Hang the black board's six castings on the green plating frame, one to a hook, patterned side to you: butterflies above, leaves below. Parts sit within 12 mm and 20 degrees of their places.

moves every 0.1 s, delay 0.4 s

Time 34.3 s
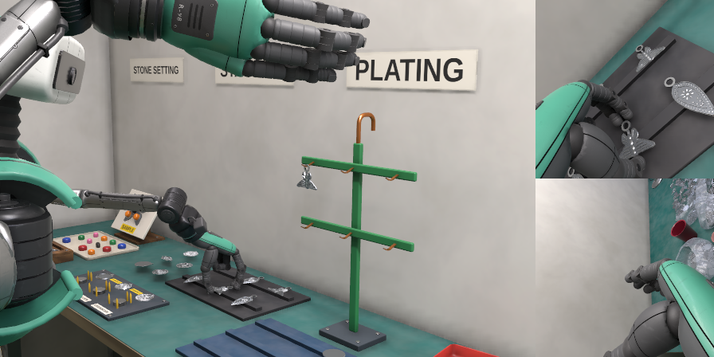C509 R509482402576500565562527427096t515488623i521606624m504606625r487607622l472604602e420536344 L475615590502600501413502451044t515483624i524424625m506424625r490460566l478461559e368561586

Lt501487498i499503499m500503499r500500497
L500499500t501489498i499504499r500500497l501499497
L500499500t500492499i500506500m500507499r500500497
L500497500i500507499m500507498r500500497l500500498
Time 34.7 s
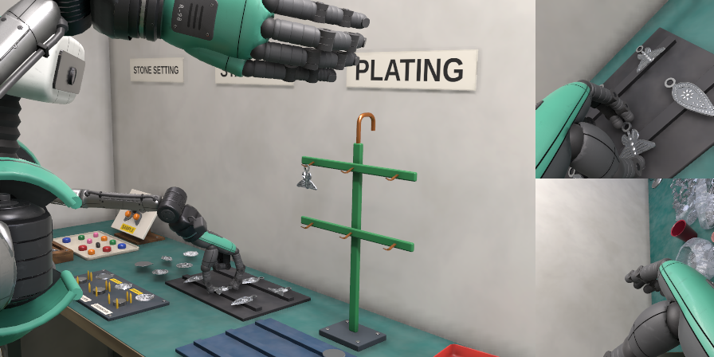C509 R509482402576500565562527427096t515488623i521606624m504606625r487607622l472604602e420536344 L475615590502600501413502451042t515483625i524427626m506426625r490460566l478461559e368561586

L500496500t500492499i499509499r500500497l500500498
L500494500m500502500r500500497l500500498
L500492500t501497500i499506499m500499501r500499497l500499498
L500488500t501499500i499505499m500498501
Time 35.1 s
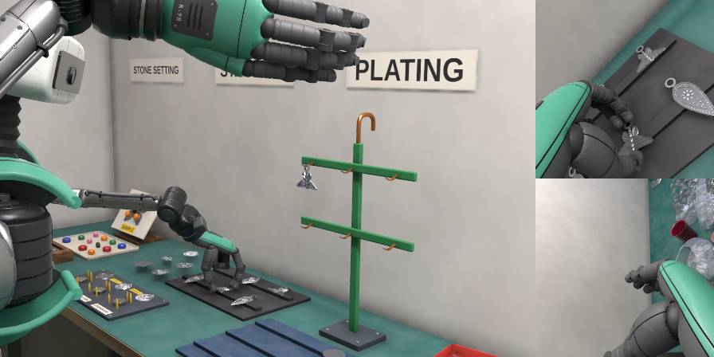C509 R509482402576500565562527427096t515488623i521606624m504606625r487607622l472604602e420536344 L475614590502600501413502450034t515477624i524427626m506430625r490460562l479460556e368561586

L500484499r500498500
L501478496r500499501l500500501
L504471492501500499500i500504500m500498501r500500502l500501502
L508465484504499495500t500498500i500503500r500500502
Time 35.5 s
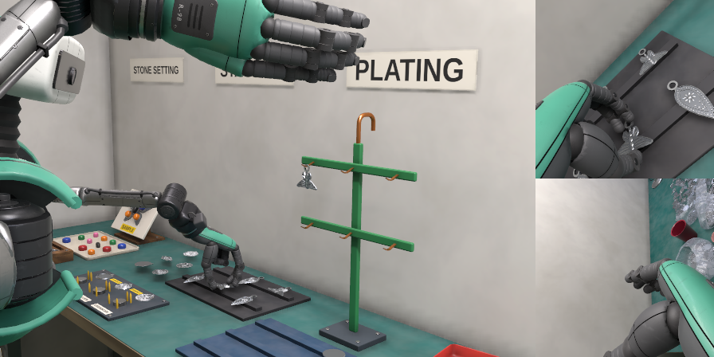C509 R509482402576500565562527427096t515488623i521606624m504606625r487607622l472604602e420536344 L475612590502600501413502450033t515477624i524427626m506432624r490460559l478459553e368560586

L511463476507498492500t500499500r500500503l501501502
L514463470509498489500l501501502
L516465467509498488500t500499500m500499500r500501502l501500502
L517468465510498487500r500501502l500500502
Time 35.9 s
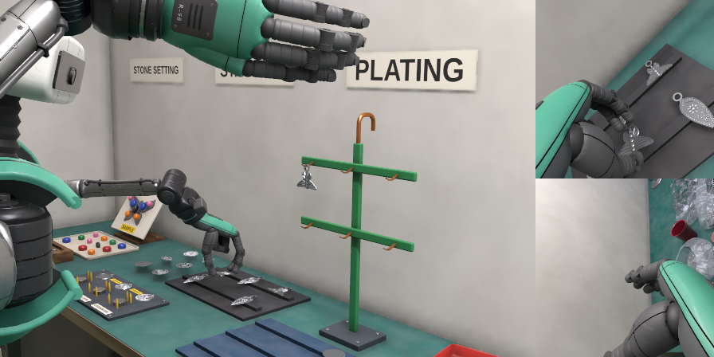C509 R509482402576500565562527427096t515488623i521606624m504606625r487607622l472604602e420536344 L476603589503600502413503450034t515478624i524427626m506431624r490459559l478459554e368559586

L518470464510497486500t500499500e530512497
L519472464511497486500t500499500
L519473464511498485500r500500501l500500501
L519476464510498485500i499502499
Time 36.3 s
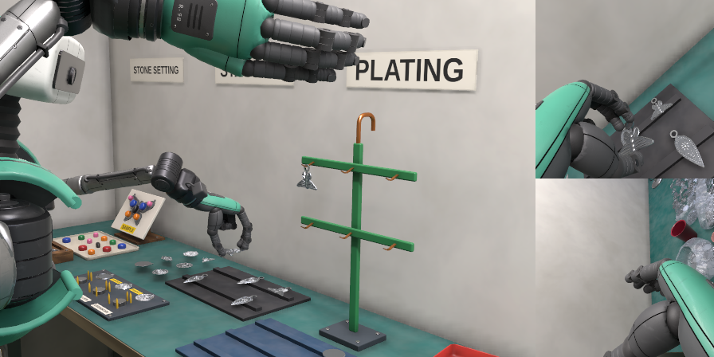C509 R509482402576500565562527427096t515488623i521606624m504606625r487607622l472604602e420536344 L483585576519597516417525450035t515479624i524428626m506430625r490459563l479460557e377563586

L520477465510497485500i500499500r500500502l500500501
L521477465510497486500l500500501
L521477465510498486500i500499500e541506483
L522477465511498485500e540502481
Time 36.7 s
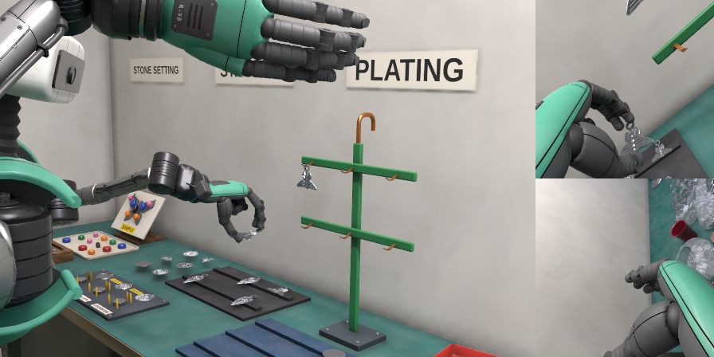C509 R509482402576500565562527427096t515488623i521606624m504606625r487607622l472604602e420536344 L491575562536588530426547452034t515479625i524429626m506429625r490460564l479461558e388567584

L523477465511498485500e539501478
L524477464510499485500e539499476
L526477465509499485500e537497474
L527478468508499486500e533495474
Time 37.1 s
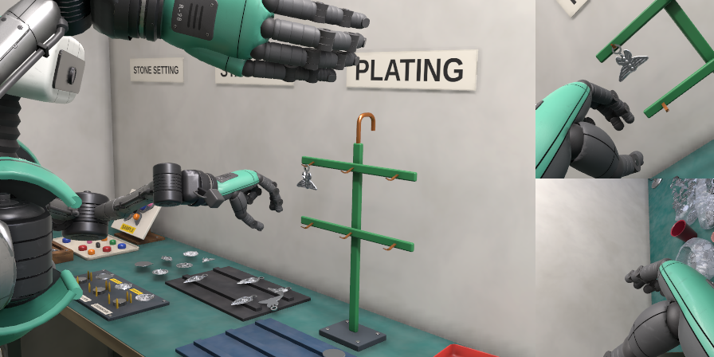C509 R509482402576500564562527427096t515488623i521606624m504606625r487607622l472604602e420536344 L501564548552573544440568458034t515478625i524429626m506429625r490460566l478461559e406572577

L526479471507499488500e529492475
L524482478506499491500
L522484485505500493500
L519487494
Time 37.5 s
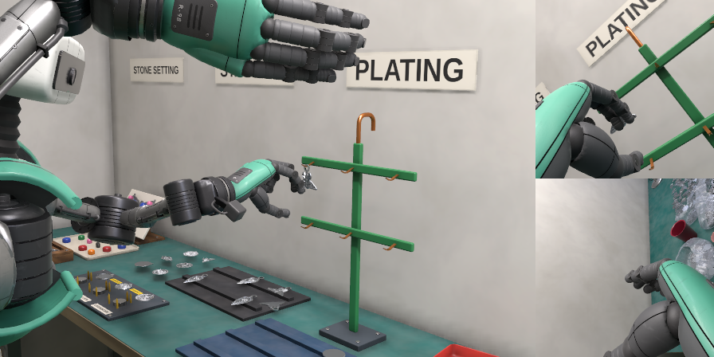C509 R509482402576500565562527427096t515488623i521606624m504606625r487607622l472604602e420536344 L514552531566550556460587470034t515478625i524429625m506429625r490460566l478461559e427571564

L515490500
L508494502500500499500
hold
hold
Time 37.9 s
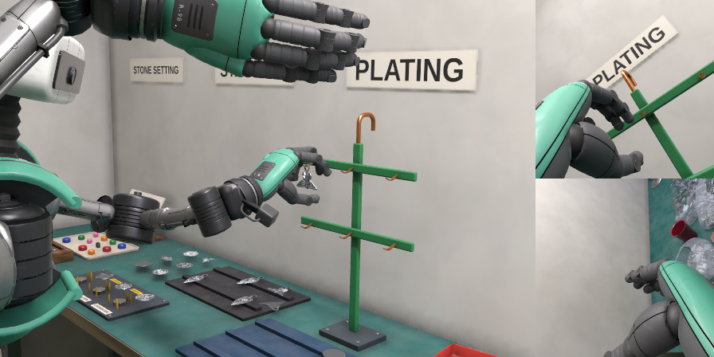C509 R509482402576500565562528427096t515488623i521606624m504606625r487607622l472604602e420536344 L524544523571536560471593478034t515478625i524429625m506429625r490460566l478461559e435568556

hold
hold
hold
L500501500
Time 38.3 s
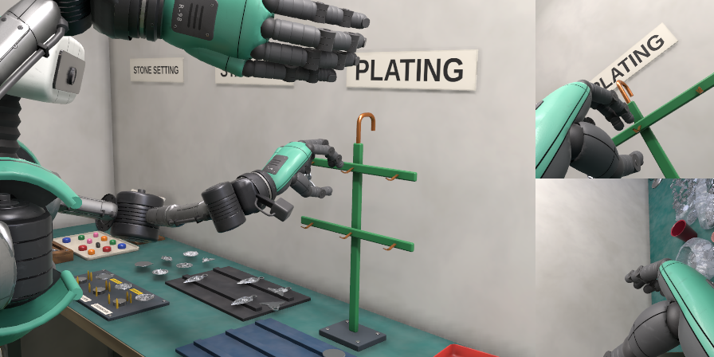C509 R509482402576500565562527427096t515488623i521606624m504606625r487607622l472604602e420536344 L527542523571536560472593478034t515478625i524429625m506429625r490460566l478461559e436567556

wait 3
L488503497499500501500t500501500i500499500m500498500
L475508496498500503500t500502500i500497500m500497500e493504507
L468516503496501507500i500498500
L466523514493501511500t500502500i500498500m500498500
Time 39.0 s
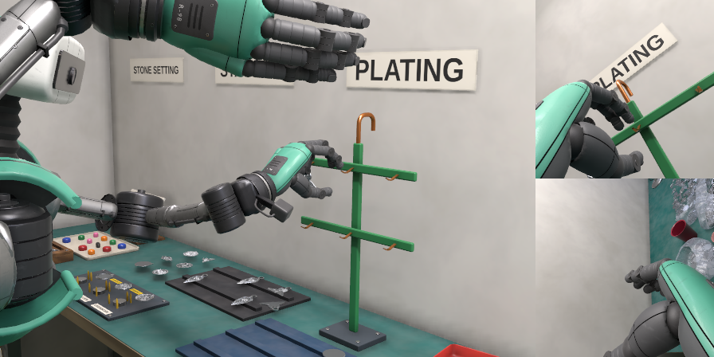C509 R509482402576500565562527427096t515488623i521606624m504606625r487607622l472604602e420536344 L527542523571536560472593478034t515478625i524429625m506429625r490460566l478461559e436567556

L467528524491501513500t500502500i500498500m500498500
L471530529489500515500t500502500i500498500e469511524
L475531532489500516500t500503500i500497500m500497500e467508524
L479531534489501516500i500498500e464506523
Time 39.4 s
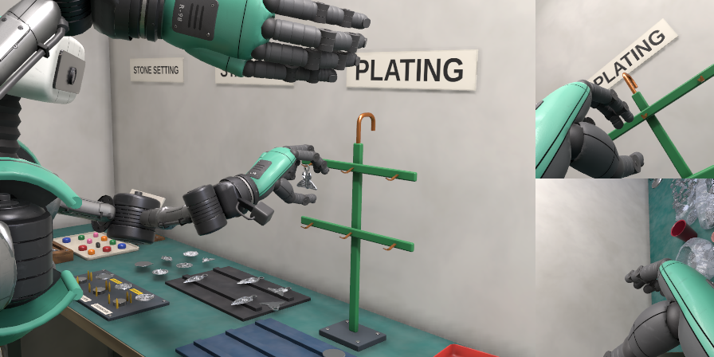C509 R509482402576500565562528427096t515488623i521606624m504606625r487607622l472604602e420536344 L517547523569543558465590474038t515480625i524427625m506426625r490460566l478461559e430571561

L483531535489501516500t500503500i500498500m500497500e463504521
L486530535489501516500i500498500e464501519
L489530536489502516500t500503500i500497500m500498500e465498517
L492530537488502515500m500498500e467496515
